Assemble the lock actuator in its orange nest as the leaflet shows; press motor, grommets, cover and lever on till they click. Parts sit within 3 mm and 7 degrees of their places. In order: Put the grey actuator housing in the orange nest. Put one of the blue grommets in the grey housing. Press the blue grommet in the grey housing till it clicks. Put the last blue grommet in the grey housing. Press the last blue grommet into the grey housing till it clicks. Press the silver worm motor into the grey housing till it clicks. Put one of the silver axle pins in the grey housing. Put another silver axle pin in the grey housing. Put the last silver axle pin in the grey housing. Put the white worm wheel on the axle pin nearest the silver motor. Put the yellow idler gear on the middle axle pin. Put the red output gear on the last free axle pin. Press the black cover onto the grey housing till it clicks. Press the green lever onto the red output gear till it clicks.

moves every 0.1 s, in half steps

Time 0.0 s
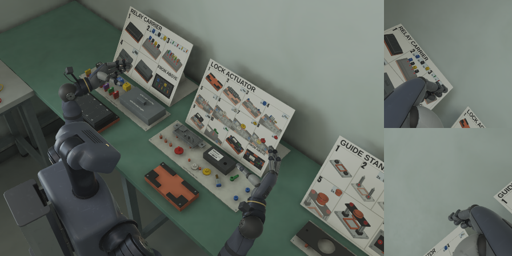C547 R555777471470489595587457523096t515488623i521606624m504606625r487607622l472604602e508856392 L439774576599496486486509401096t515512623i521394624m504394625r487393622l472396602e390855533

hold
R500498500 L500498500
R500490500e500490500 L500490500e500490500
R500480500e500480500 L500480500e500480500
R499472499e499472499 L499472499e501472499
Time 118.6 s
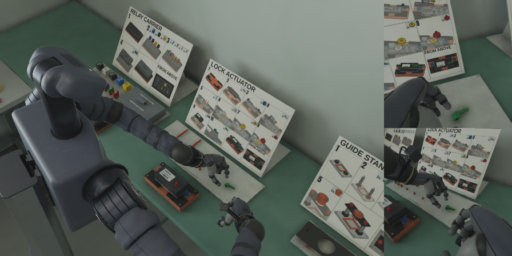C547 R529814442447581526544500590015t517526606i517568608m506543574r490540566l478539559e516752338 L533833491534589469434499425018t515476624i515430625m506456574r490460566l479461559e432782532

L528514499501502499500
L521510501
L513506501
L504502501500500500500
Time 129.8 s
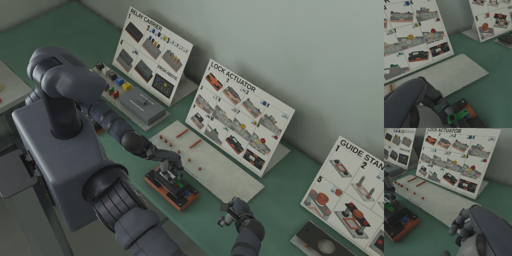C547 R529814442447581526544500590015t517526606i517568608m506543574r490540566l478539559e516752338 L489821484525588459416498446005t516468624i516441626m506455563r490458557l478459551e400776549

Lm500501502r500500502
L499502501503498497500t500495499m500500502l501500501
L497504500504496496500
L499506499
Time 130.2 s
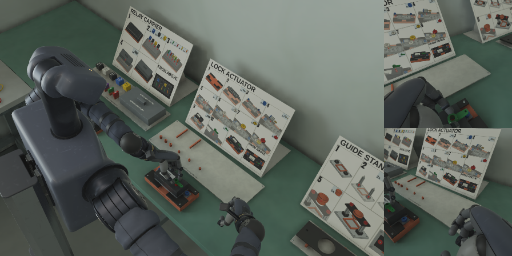C547 R529814442447581526544500590015t517526606i517568608m506543574r490540566l478539559e516752338 L489821484527588461416501445005t516468624i516441626m506456566r490458558l479459552e400777548

L500506500
L500506500
L500508500
L500508500
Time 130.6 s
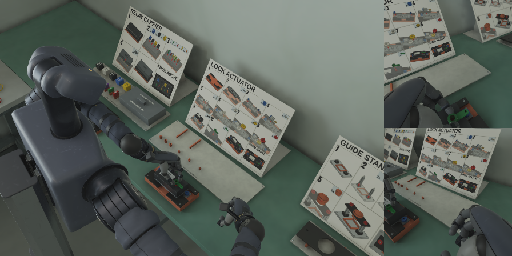C547 R529814442447581526544500590015t517526606i517568608m506543574r490540566l478539559e516752338 L489823484527588461416501445005t516469624i516441626m506455566r490457558l479459553e399777548

hold
L499502499
hold
L500500500
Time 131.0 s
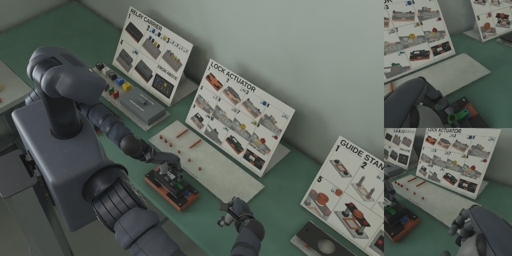C547 R529814442447581526544500590015t517526606i517568608m506543574r490540566l478539559e516752338 L489823484527588461417501445005t516469624i516441626m506455566r490457558l479459553e399778548

hold
hold
hold
L500500500501500499500
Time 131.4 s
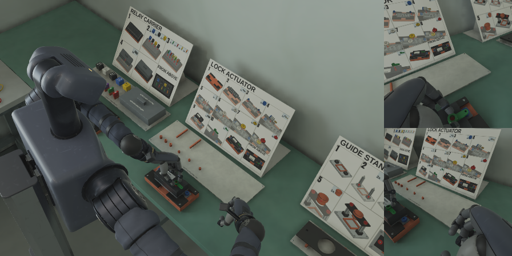C547 R529814442447581526544500590015t517526606i517568608m506543574r490540566l478539559e516752338 L489823484527588461417501445005t516469624i516441626m506455566r490457558l479459553e399778548

L500502500
L497504500
L499506501500498500500
L500508500
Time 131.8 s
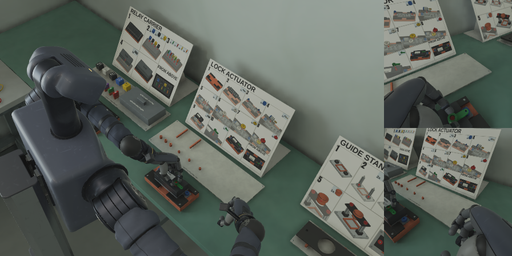C547 R529814442447581526544500590015t517526606i517568608m506543574r490540566l478539559e516752338 L489824484528588461417502444005t516469624i516441626m506455566r490457558l479459553e399778547

L500510500
Lt501493498i501507497
Lt501492498i501509497m500500499r500500499
Lt501490497i501510497m500500498r500500498l500500499
Lt501489497i501511497
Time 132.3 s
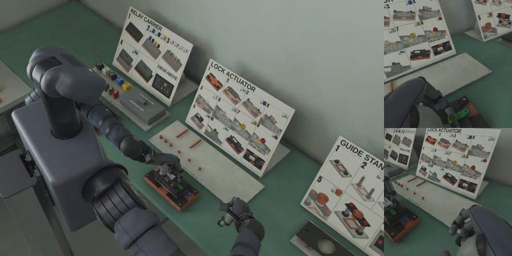C547 R529814442447581526544500590015t517526606i517568608m506543574r490540566l478539559e516752338 L489825484528588461417502444004t516468624i516442626m507455564r490458557l479459552e399778547

Lt501488496i502512496m500500498
Lt500494498i501506498m500500499
L500502500t500501500i500500499m500500501r500500501l500500501
L500500500t500502500i500498500
Lt500503500i500497500
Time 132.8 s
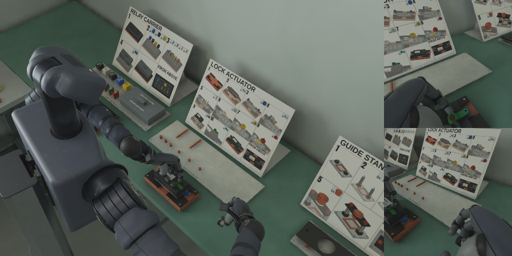C547 R529814442447581526544500590015t517526606i517568608m506543574r490540566l478539559e516752338 L489825484528588462417502444007t516470624i516440625m507455564r490458558l478459552e399778547

L500498500t500504500i499496500
Lt500507500i499491500m500500502r500501502l500500501
Lt499514500i499484500m500501505r500502503l501501504
Li499485500m500500504r500502504l500501503
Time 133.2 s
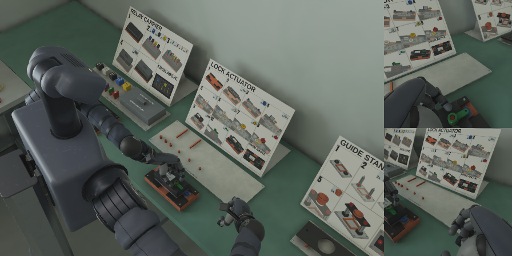C547 R529814442447581526544500590015t517526606i517568608m506543574r490540566l478539559e516752338 L489825484528588462417502444020t516478624i515430626m507456567r490459560l478459554e399778547

L500488500m500500506r500502503l501502505
L497468500m500500505r500501503e509488511
L491448513499504499500e497468527
L478434532494510497500r500500502l500500501e470442543
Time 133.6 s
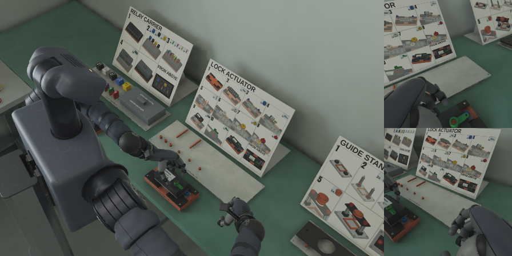C547 R529814442447581526544500590015t517526606i517568608m506543574r490540566l478539559e516752338 L488818485528588461416502445032t515486624i515421626m507456573r490461564l479461559e399775550

L463432554491512497500m500500501e438418554
L450442571490514496500r500499502l500500501e411398551
L447454577490516496500e399390540
L449460575490514496500e407390523
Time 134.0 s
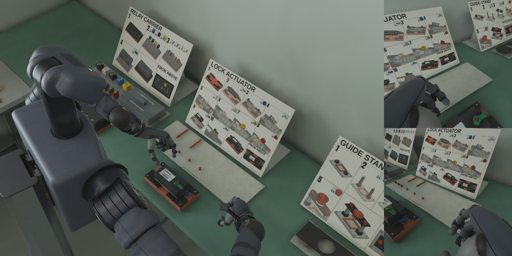C547 R529814442447581526544500590015t517526606i517568608m506543574r490540566l478539559e516752338 L479805499525584453411501454032t515486624i515421626m507456574r490460566l479461560e382755560

L457468561491512497500
L470478543493508499500
L484486526496504499500
hold
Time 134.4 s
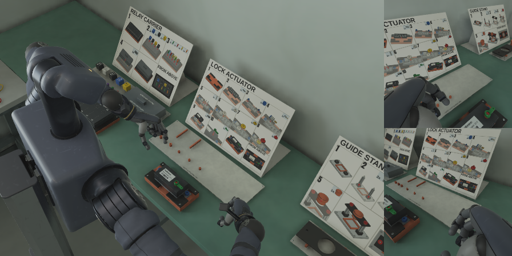C547 R529814442447581526544500590015t517526606i517568608m506543574r490540566l478539559e516752338 L472800508524581447409500459032t515486624i515421626m507456574r490460566l479461560e369740561

L499500501
hold
hold
hold
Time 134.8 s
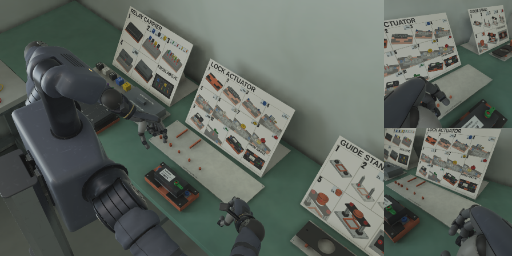C547 R529814442447581526544500590015t517526606i517568608m506543574r490540566l478539559e516752338 L472800509524581447409500459032t515486624i515421626m507456574r490460566l479461560e369739561

hold
hold
hold
hold
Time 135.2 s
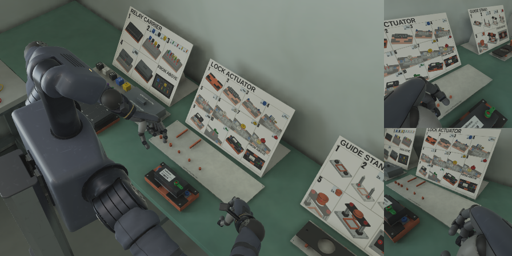C547 R529814442447581526544500590015t517526606i517568608m506543574r490540566l478539559e516752338 L472800509524581447409500459032t515486624i515421626m507456574r490460566l479461560e369739561

done
